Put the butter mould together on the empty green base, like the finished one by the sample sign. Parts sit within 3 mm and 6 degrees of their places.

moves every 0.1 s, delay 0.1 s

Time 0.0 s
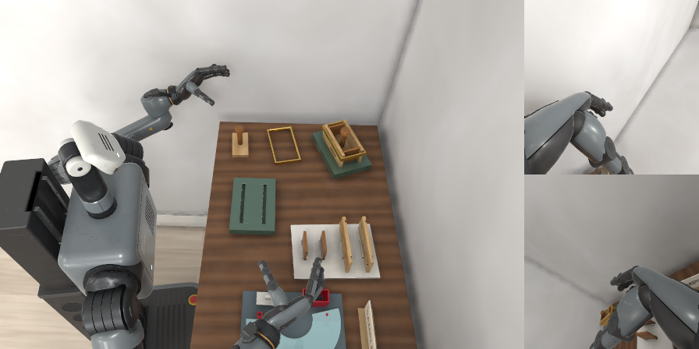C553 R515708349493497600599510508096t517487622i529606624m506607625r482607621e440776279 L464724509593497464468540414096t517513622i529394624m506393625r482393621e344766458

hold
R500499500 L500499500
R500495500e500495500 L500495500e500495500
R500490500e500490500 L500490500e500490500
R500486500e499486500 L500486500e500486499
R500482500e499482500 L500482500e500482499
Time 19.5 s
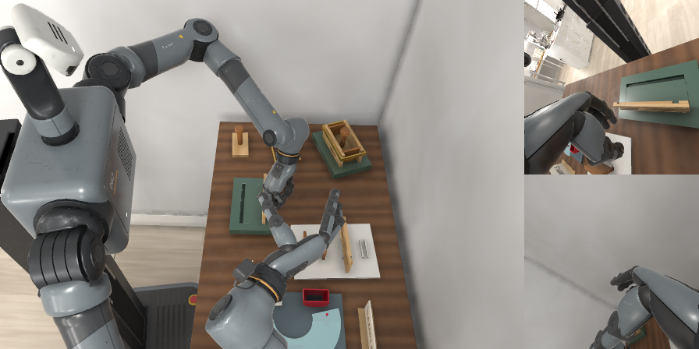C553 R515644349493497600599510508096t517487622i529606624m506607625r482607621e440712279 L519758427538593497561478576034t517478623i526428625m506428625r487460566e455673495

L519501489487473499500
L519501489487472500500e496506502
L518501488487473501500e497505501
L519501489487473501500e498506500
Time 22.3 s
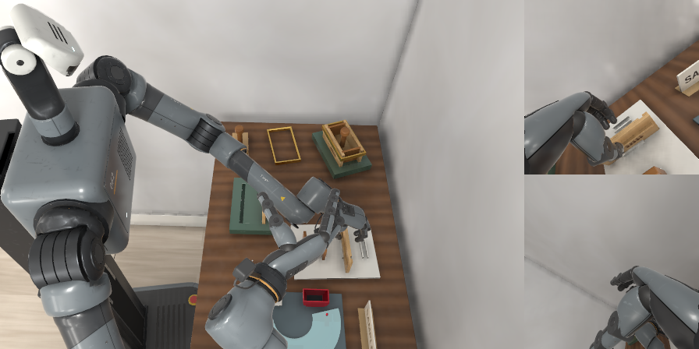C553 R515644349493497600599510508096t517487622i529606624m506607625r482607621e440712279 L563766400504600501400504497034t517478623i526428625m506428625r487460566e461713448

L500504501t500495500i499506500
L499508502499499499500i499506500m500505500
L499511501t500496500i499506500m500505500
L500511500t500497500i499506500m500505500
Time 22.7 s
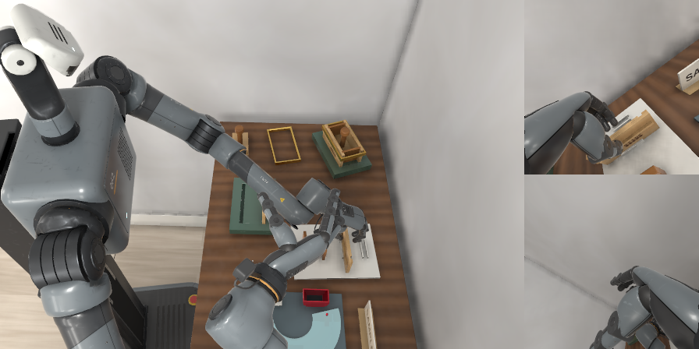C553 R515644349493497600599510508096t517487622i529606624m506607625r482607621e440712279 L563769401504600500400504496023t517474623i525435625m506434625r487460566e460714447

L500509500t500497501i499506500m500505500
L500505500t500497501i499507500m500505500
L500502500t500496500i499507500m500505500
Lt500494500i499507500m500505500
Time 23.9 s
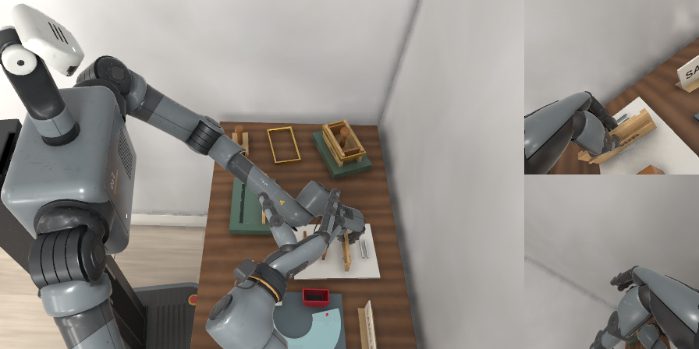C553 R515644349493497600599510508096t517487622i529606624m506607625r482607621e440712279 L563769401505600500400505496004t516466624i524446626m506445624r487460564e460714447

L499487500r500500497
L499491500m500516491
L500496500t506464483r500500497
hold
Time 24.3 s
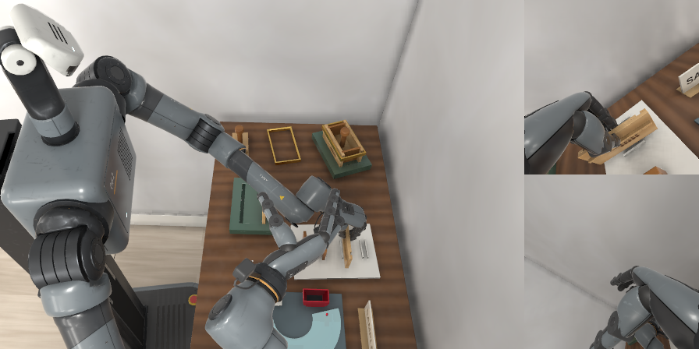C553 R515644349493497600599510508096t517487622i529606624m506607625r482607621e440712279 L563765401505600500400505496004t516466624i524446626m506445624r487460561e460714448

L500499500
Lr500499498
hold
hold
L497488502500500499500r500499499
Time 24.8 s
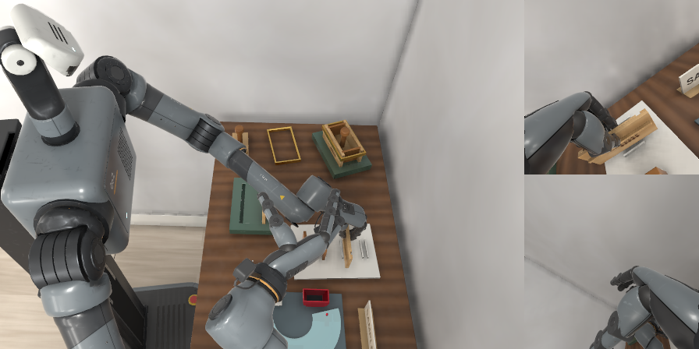C553 R515644349493497600599510508096t517487622i529606624m506607625r482607621e440712279 L563765401504600500400504496004t516466624i524446626m506445624r487459558e460714448

L493476505499500495500
L481470513496500487500e475513535
L466468521494501480500t507464483r500499499e456521547
L453472528495501479500
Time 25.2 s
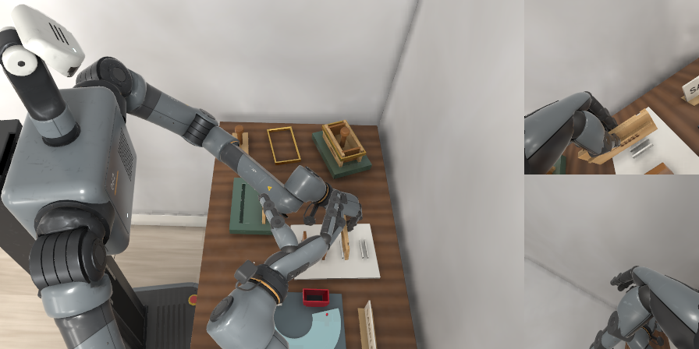C553 R516645348493497600599510508096t517487622i529606624m506607625r482607621e440712279 L556752406523597495403522496004t516466624i524446626m506445624r487458557e449719462

L446478531497500482500
L445485529499500496500
L446491527501501510500e466492535
L446495525501501515500e472486534
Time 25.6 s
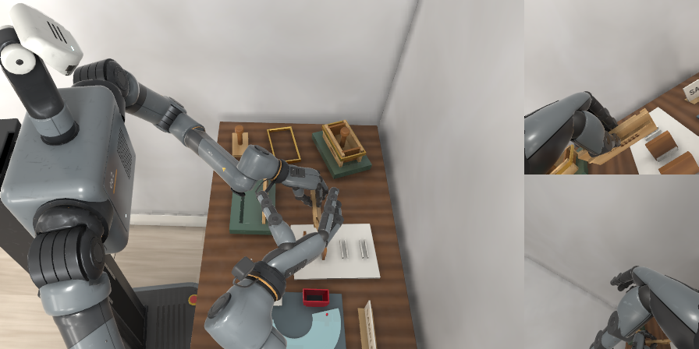C553 R515644349492497600599510508096t517487622i529606624m506607625r482607621e440712279 L532745419531595493405530496004t516466624i524446626m506445624r486457556e426722479

L445498525500501514500
L442500526499501509500
L440502525498501504500
L440506524498501500500
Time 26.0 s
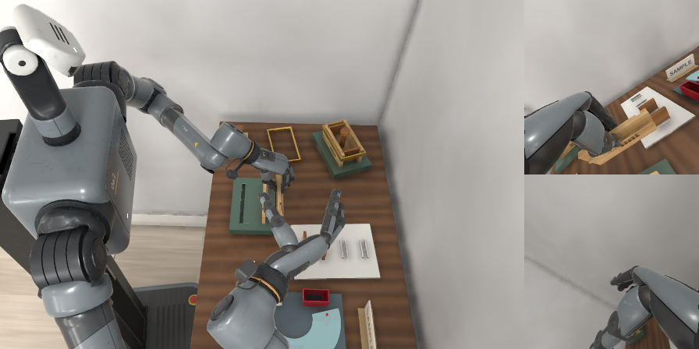C553 R515644349493497600599510508096t517487622i529606623m506607625r482607621e440712279 L507745429518598491402518497004t516466624i524446626m506445624r486457556e406715491

L442512523
L451524518499500499500e438473506
L463535513499500499500e451481496
L479536508
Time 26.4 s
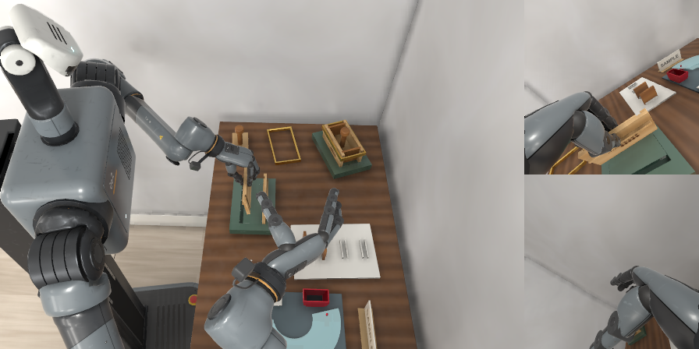C553 R515644349493497600599510508096t517487622i529606623m506607625r482607621e440712279 L485754437520597489402520498004t516466624i524446626m506445624r486457556e379705494

L493530503
L499519500
L500509500
hold
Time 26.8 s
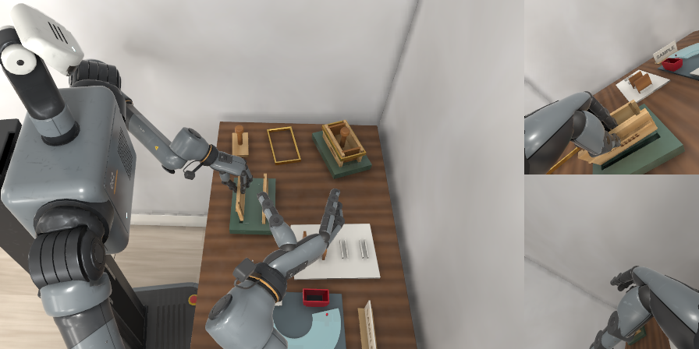C553 R515644349493497600599510508096t517487622i529606624m506607625r482607621e440712279 L484763438520597489402520498004t516466624i524446626m506445624r486457556e375707491

hold
hold
hold
L500500500
L500502500
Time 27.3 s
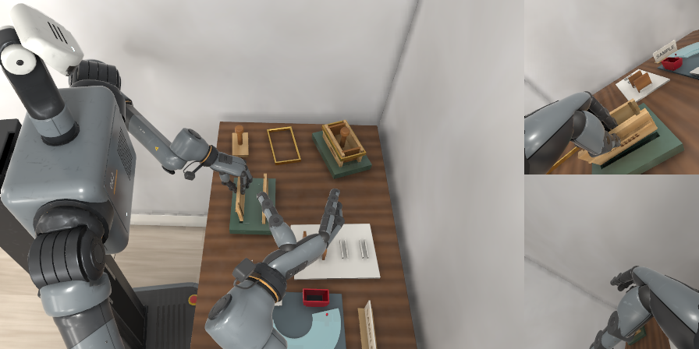C553 R515644349493497600599510508096t517487622i529606624m506607625r482607621e440712279 L484763438520597489402520498004t516466624i524446626m506445624r486457556e375707491

L499504500500500499500
L499505501
L499506501500501499500
L499504500
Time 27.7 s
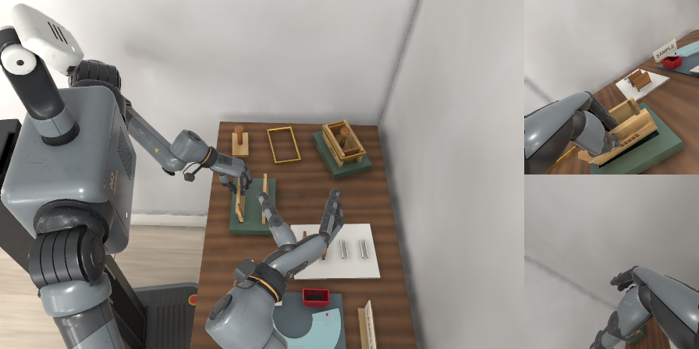C553 R515644349493497600599510508096t517487622i529606624m506607625r482607621e440712279 L483766438521597489402521499004t516466624i524446626m506445624r486457556e374707490

L498503500
L498502500500500501500
L498501500501500502500
L501500501500500504500
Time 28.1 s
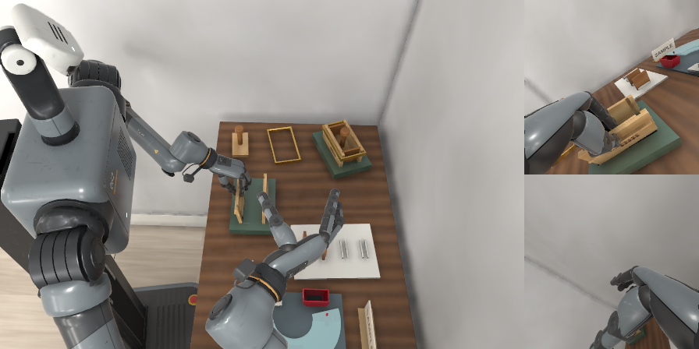C553 R515644349493497600599510508096t517487622i529606624m506607625r482607621e440712279 L482767438520597490402520499004t516466624i524446626m506445624r486457556e374707490

L504501502500500507500
L506501502500501508500
L506501502500501508500
L506501503500500507500
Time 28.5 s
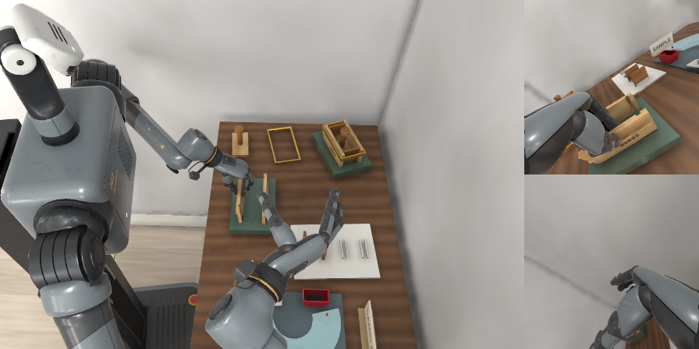C553 R515644349493497600599510508096t517487622i529606624m506607625r482607621e440712279 L484767439509599489400509500004t516466624i524446626m506445624r486457556e382706495

L504501501501500506500
L502502499502500503500
L500503498503500501500
L500504497504500500500
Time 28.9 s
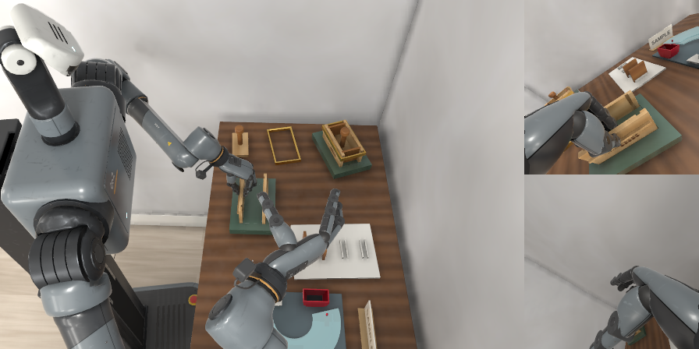C553 R515644349493497600599510508096t517487622i529606624m506607625r482607621e440712279 L485768439504600492400504500004t516466624i524446626m506445624r486457556e387707495

L500504497504501500500
L500503498
hold
L499502499
hold
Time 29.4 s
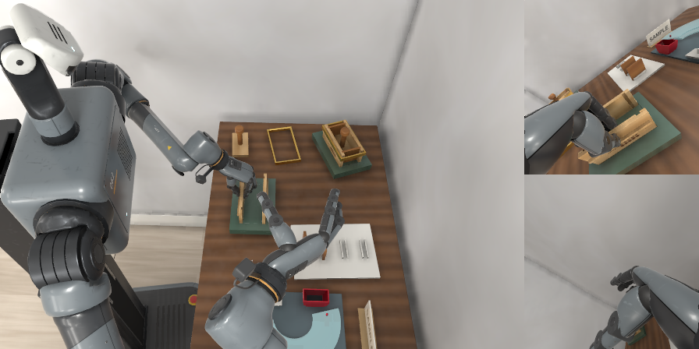C553 R515644349493497600599510508096t517487622i529606623m506607625r482607621e440712279 L486769438504600496400504500004t516466624i524446626m506445624r486457556e388709494

Lt507465484i498520491m500515491
Lt503482494i499511496m500507496
Lt500501500i500499500m500501500
L499501500m500499500
L499500500t500501500i500498500m500498500
L500494500t500501500i500498500m500498500e502497504
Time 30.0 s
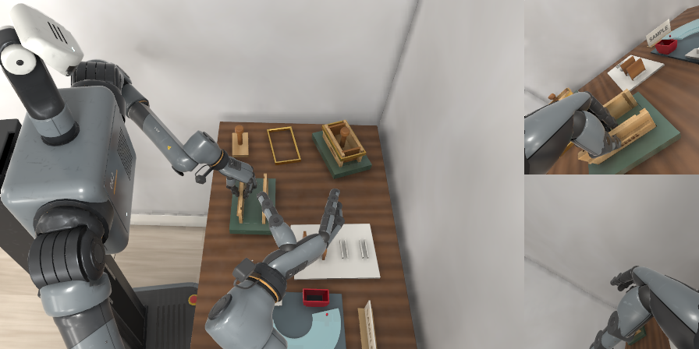C553 R515644349493497600599510508096t517487622i529606623m506607625r482607621e440712279 L485769438504600495400504501008t516468624i524444626m506444625r486457556e388709494

L500486500t500503500i500496500m500497500e503494506
L504478497t501507499i501488499m500492500r500501504e507496505
L509475493500499500500t501511499i501489498m500487499r500501505e514501502
L522480483501499500500t501508500i501488499m500489500r500500506
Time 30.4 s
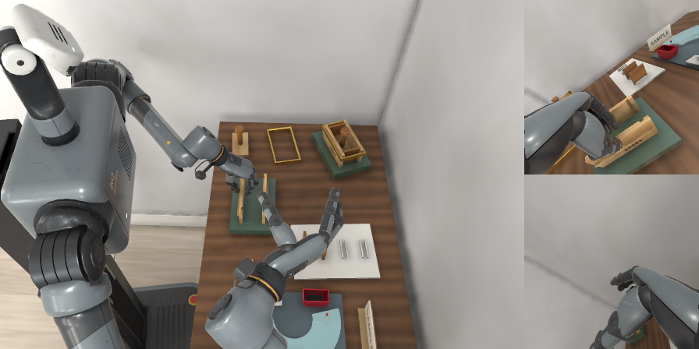C553 R515644349493497600599510508096t517487622i529606624m506607625r482607621e440712279 L487761437504600495400504500022t516474624i525435625m506436624r487458559e391708496

L537489470502499500500t500504500m500493500r500501506
L546496461501499497500i500497500r500501505
L548501459500499492500t500499500
L545503461499499485500r500501502
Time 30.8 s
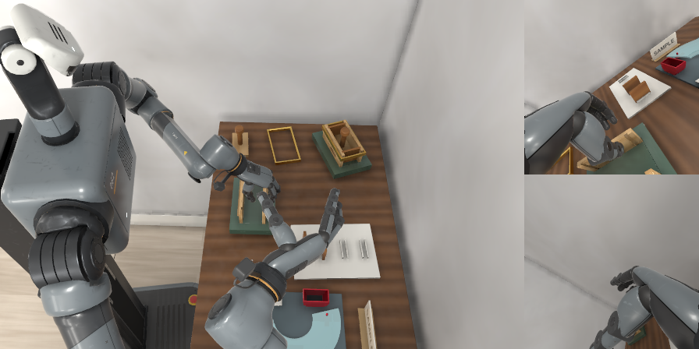C553 R516645349493497600599510508096t517487622i529606623m506607625r482607621e440712279 L506759422509600497400509498033t517478624i526429625m506429624r487459566e411721484

L540504465496499479500e515518471
L540508465497500489500
L544511464502500508500
L541514468505499516500
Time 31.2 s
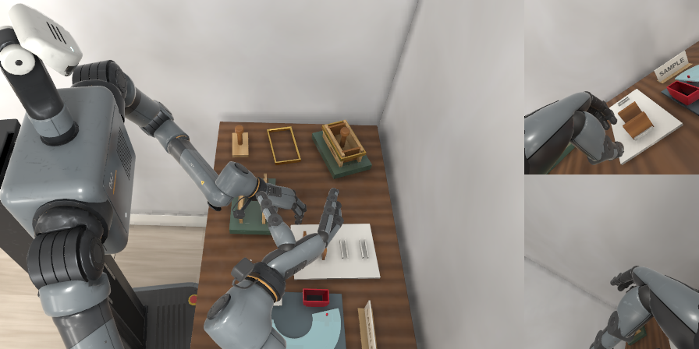C553 R514644349493497600599509508096t517487622i529606623m506607625r482607621e440712279 L525762406519598496402519496032t517478624i526429625m506429624r487460567e427727469

L530517475505500514500
L516516486503500509500
L503509496
L498504501500500500500
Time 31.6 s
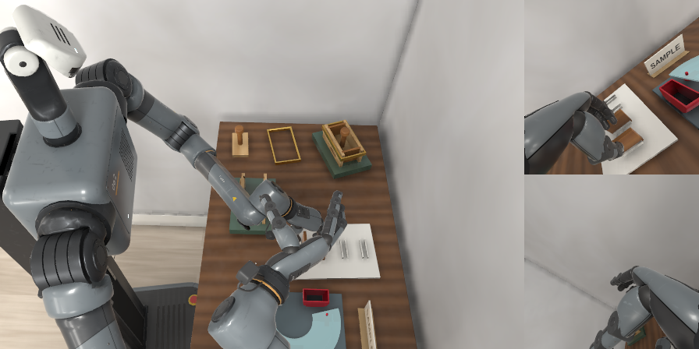C553 R516645348493497600599510508096t517487622i529606623m506607625r482607621e440712279 L533768399504600501400504497032t517478624i526429625m506429624r487460567e440726459

hold
hold
hold
hold
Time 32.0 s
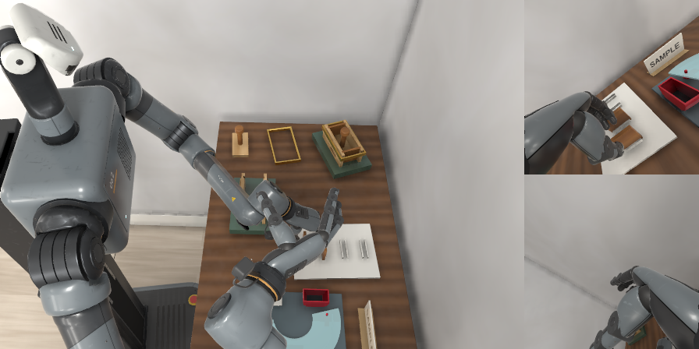C553 R515644349493497600599510508096t517487622i529606623m506607625r482607621e440712279 L533768399505600501400505497032t517478624i526429625m506429624r487460567e439726459

hold
hold
L499499502
hold
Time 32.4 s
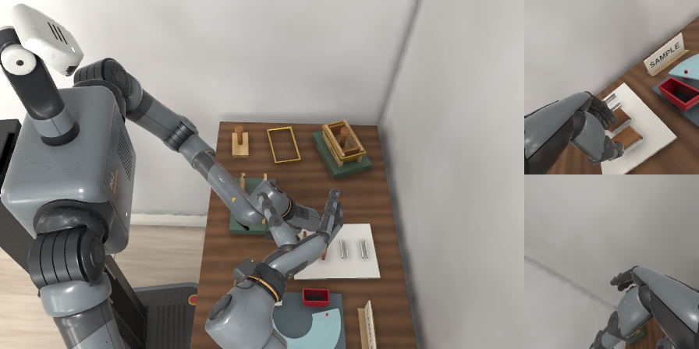C553 R515644349493497600599510508096t517487622i529606623m506607625r482607621e440712279 L533768399505600501400505497032t517478624i526429625m506429624r487460567e439726459

hold
hold
hold
L499503501t500496500i500503500m500503500
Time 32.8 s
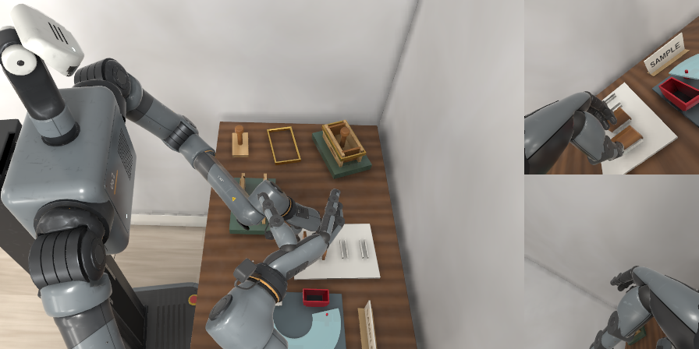C553 R515644349493497600599510508096t517487622i529606623m506607625r482607621e440712279 L533768399505600501400505497032t517478624i526429625m506429624r487460567e439726459

L499507501t500494500i500504500m500505500
L499511501i500504500
L500512500t500495500i500505500m500505500
L500510500t500496500i500505500m500505500
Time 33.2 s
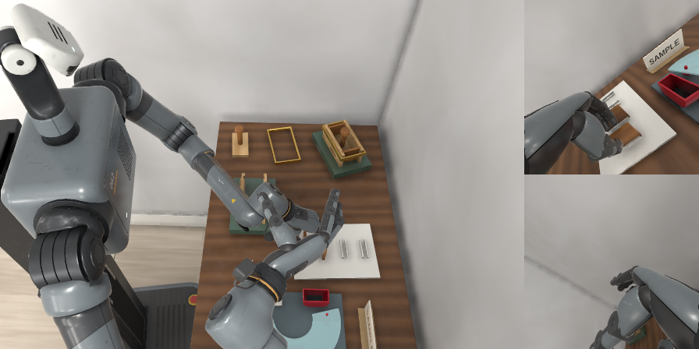C553 R515644349493497600599510508096t517487622i529606623m506607625r482607621e440712279 L533772400505600501400505497022t517472624i525434625m506434625r487460567e438727459

L499506499t500496500i500505500m500505500
L499503500t500495500i500505500m500505500
L500501500t500495500i500505500m500505500
Lt500495500i500505500m500505500
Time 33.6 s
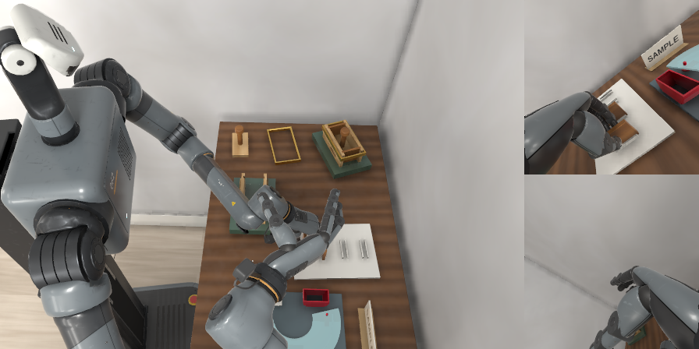C553 R515644349493497600599510508096t517487622i529606623m506607625r482607621e440712279 L533774400505600501400505497010t517467624i525440625m506440625r487460567e438727459

Lt500495500i500505500m500505500
Lt500495500i500505500m500505500
Lt500498499i500501499m500501499
L500498500t502486494i500506497m500506496r500500499
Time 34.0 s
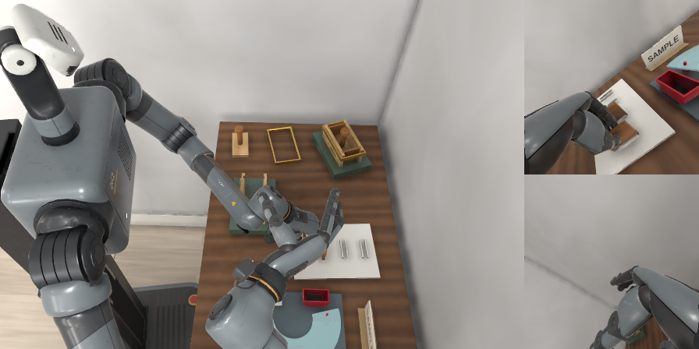C553 R515644349493497600599510508096t517487622i529606623m506607625r482607621e440712279 L533774400505600501400505497005t517465625i524443625m506444625r487460567e438727458

L500495500t503473488i499512495m500512493r500500497
L500489500t505466483i499517493m500516491e503498504
L500485501r500500497e504497504
L500487501r500500497e502498502
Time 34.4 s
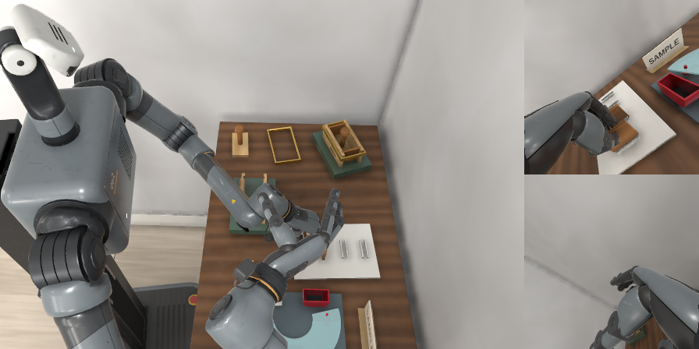C553 R515644349493497600599510508096t517487622i529606623m506607625r482607621e440712279 L533770400505600501400505497002t517462623i524443624m506444624r487460564e439726460

L500491500r500500497e501499501
L500494500r500500497e501499501
hold
L500499500i499517492r500499497
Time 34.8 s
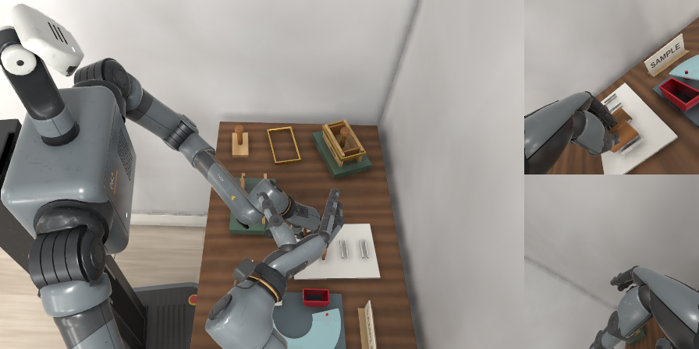C553 R515644349493497600599510508096t517487622i529606623m506607625r482607621e440712279 L533767400505600501400505497002t517462623i524443625m506444624r487460560e439726460

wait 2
Lt505469485r500499498
hold
L501500500
hold
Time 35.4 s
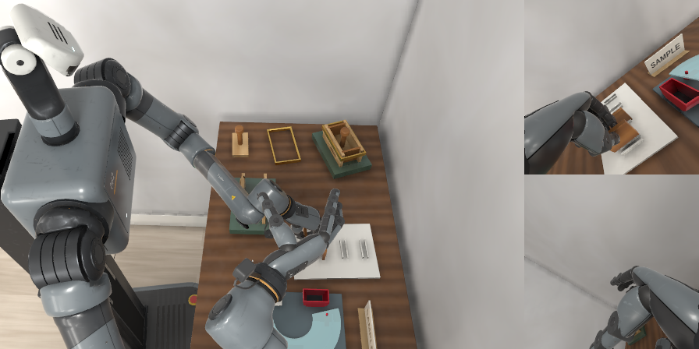C553 R515644349493497600599510508096t517487622i529606623m506607625r482607621e440712279 L533767400505600501400505497002t517462623i524444624m506444624r487458557e440726460

L500500500
hold
hold
L497490501500502498500
L494481504499506496500
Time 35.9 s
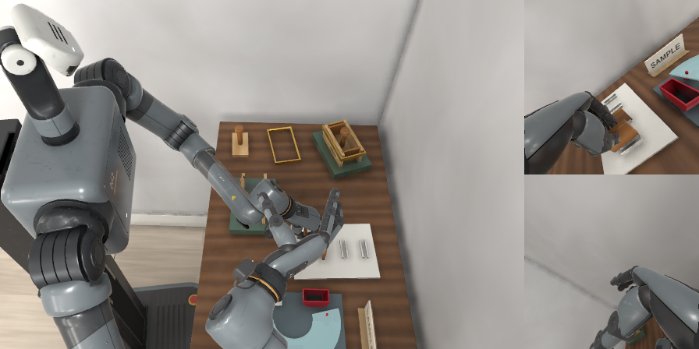C553 R515644349493497600599510508096t517487622i529606623m506607625r482607621e440712279 L533766400506600501400506498002t517462623i524444624m506444624r487458557e439726461

L489478508499513494500
L483479512499519491500
L479482514499523490500
L477486515500524490500e476481546
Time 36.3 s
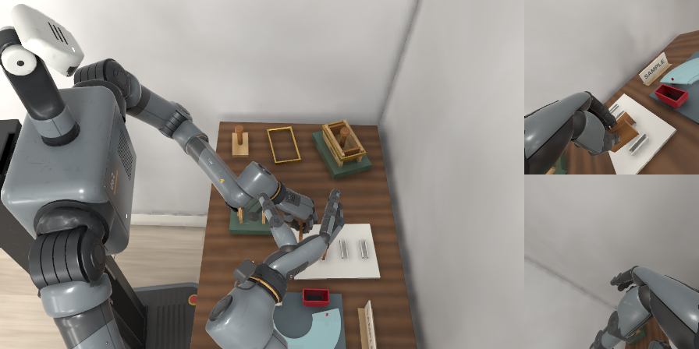C553 R515644349493497600599510508096t517487622i529606623m506607625r482607621e440712279 L526756404518598497405518524002t517462623i524444624m506444624r487458557e431723475

L477490515501525491500
L476492515502527493500
L477494515503527495500
L477495516504527496500
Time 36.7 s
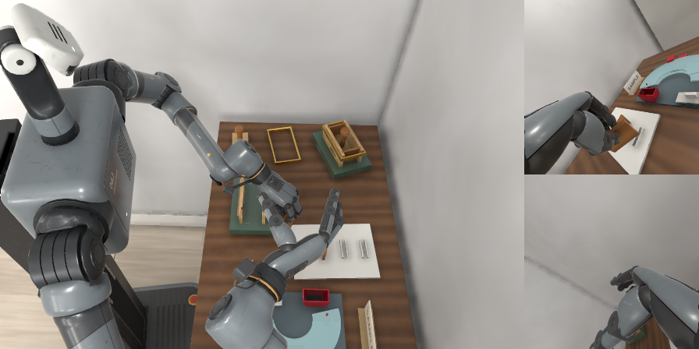C553 R515644349493497600599510508096t517487622i529606623m506607625r482607621e440712279 L516752410527596492424527560002t517462623i524444624m506444624r487458557e424709494

L477496517504527497500
L478496516504527498500
L481498514503523500500
L485499513501519502500
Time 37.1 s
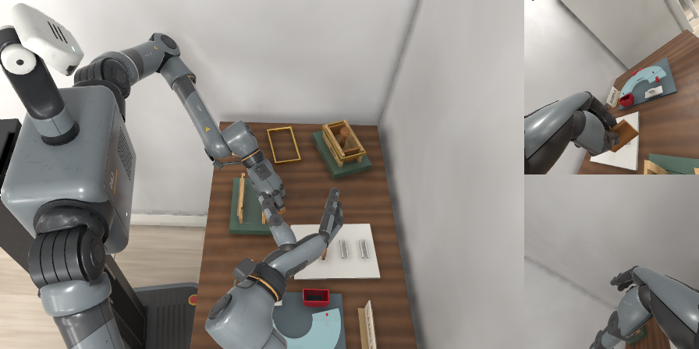C553 R515644349493497600599510508096t517487622i529606623m506607625r482607621e440712279 L507751416527595487454525585002t517462623i524444624m506444624r487458557e427685507

L487499511500518502500
L490499510500514502500e521453500
L494500510500510502500e515466498
L494501507500509502500e512478497
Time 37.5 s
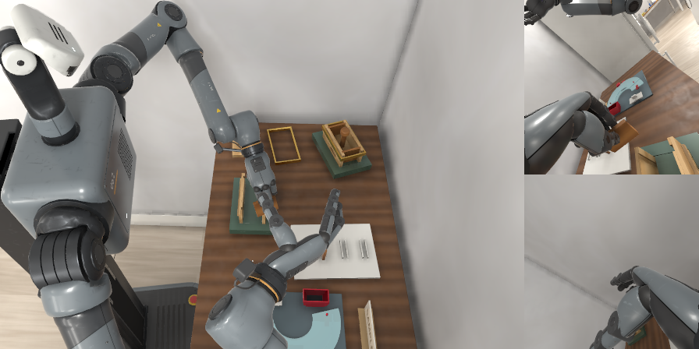C553 R515645349493497600599510508096t517487622i529606623m506607625r482607621e440712279 L502751420521596481473524593002t517462623i524444624m506444624r487458557e434665508

L494500505500509502500e505491499
L493500504499509502500e499503500
L494499505499509502500
L491501508498514503500
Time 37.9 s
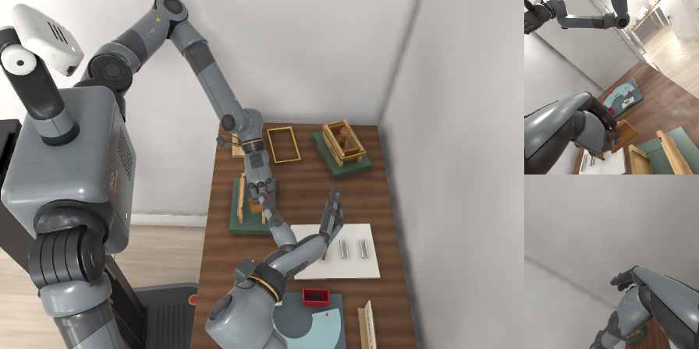C553 R515644349493497600599510508096t517487622i529606623m506607625r482607621e440712279 L499750422517596478485525596002t517462623i524444624m506444624r487458557e435664508

L487502511495519505500
L489502509494518505500
L492503506495513503500
L496504504497507502500
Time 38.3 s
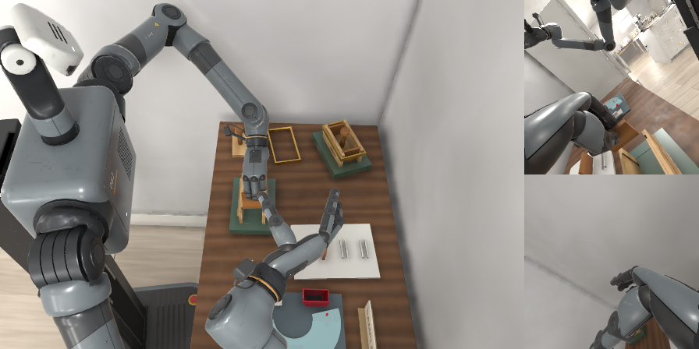C553 R515644349493497600599510508096t517487622i529606623m506607625r482607621e440712279 L494751426505595468507531595002t517462623i524444624m506444624r487458557e434671508

L498504501
hold
hold
hold
L500501501
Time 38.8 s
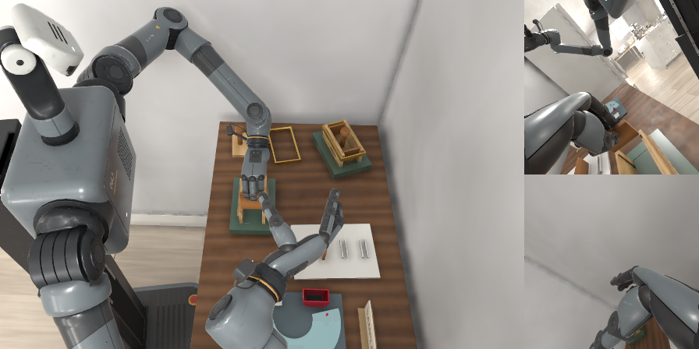C553 R515644349493497600599510508096t517487622i529606623m506607625r482607621e440712279 L493752426503594467509533594002t517462623i524444624m506444624r487458557e434672507

L500502501500501500500
L500504502
L501505502
L500505501
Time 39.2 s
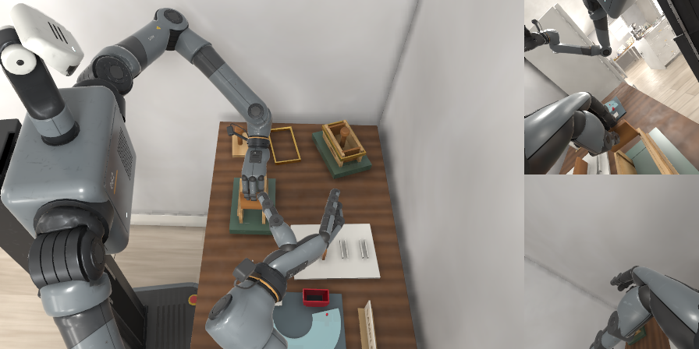C553 R515644349493497600599510508096t517487622i529606623m506607625r482607621e440712279 L493754427503594467509533594002t517462623i524444624m506444624r487458557e434673507

L500505500
L500503501500501500500
L500501501500502500500
L500501502500504500500
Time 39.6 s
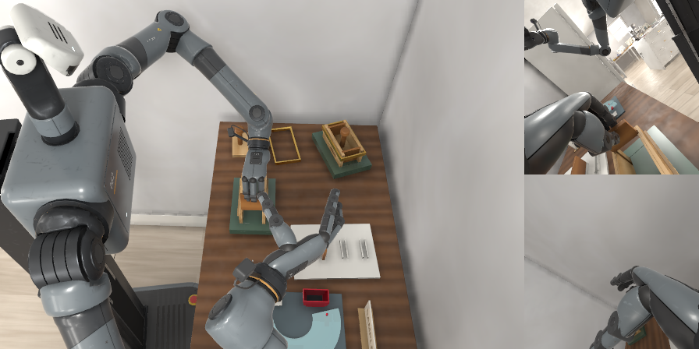C553 R515644349493497600599510508096t517487622i529606623m506607625r482607621e440712279 L493755427502594467511533594002t517462623i524443624m506444624r487458557e435674507

L499501502
L498501500502500499500
L497501499503497499500
L497502498504495500500
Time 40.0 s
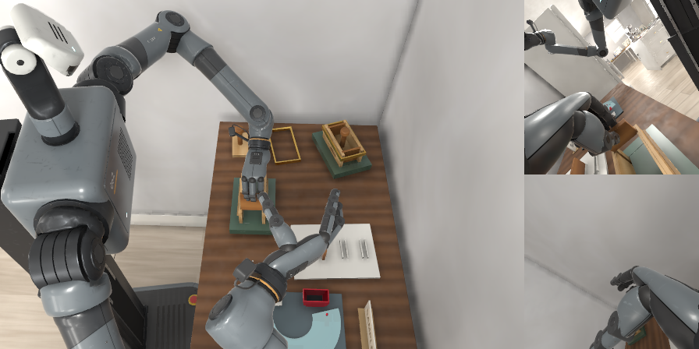C553 R515644349493497600599510508096t517487622i529606623m506607625r482607621e440712279 L493755427503595469512531594002t517462623i524443624m506444624r487458557e435673507

L498502498506494501500
L500503496509494502500e507488499
L502503494510496502500
L502503494509499502500
